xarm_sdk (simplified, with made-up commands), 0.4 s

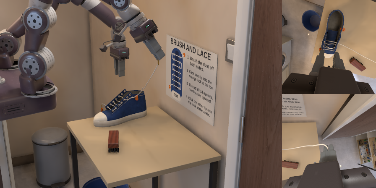R 399 -470 434, 44 -36 -82, -11 -93 35, 2. L 504 5 230, 0 0 -100, -2 -100 0, 26. Base. Camera -353 -1557 782, 50 80 -35, 85 -53 -1
right.set_servo_cartesian([398.8, -469.9, 433.6, 157.0, -26.4, 4.1])
right.set_gripper_position(19)
left.set_servo_cartesian([503.9, 5.1, 230.5, -179.9, -0.2, -1.2])
left.set_gripper_position(237)
base.move(0.0, 0.0, 0.0)

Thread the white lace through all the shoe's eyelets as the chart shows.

right.set_servo_cartesian([399.1, -469.7, 433.5, 157.0, -26.4, 4.1])
right.set_gripper_position(0)
left.set_servo_cartesian([504.1, 5.2, 230.3, -179.9, -0.2, -1.2])
base.move(0.1, 0.2, 0.0)
